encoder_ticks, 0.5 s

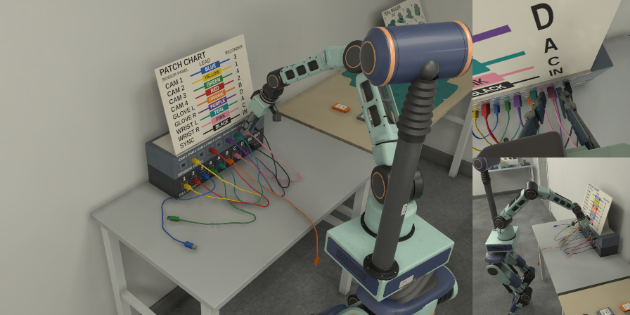R joints 20 42 28 88 -20 27 -4, 711 29 155, 45 14 -88, 28 -96 -1, 28. Torso joints 330. Base. Camera -663 936 1149, 70 -44 -57, -53 -85 0
2272,2525,2362,3047,1825,2359,2008,28,330,0,0,2048

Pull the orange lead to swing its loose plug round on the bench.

2315,2366,2381,3251,1853,2347,2050,28,330,0,0,2048
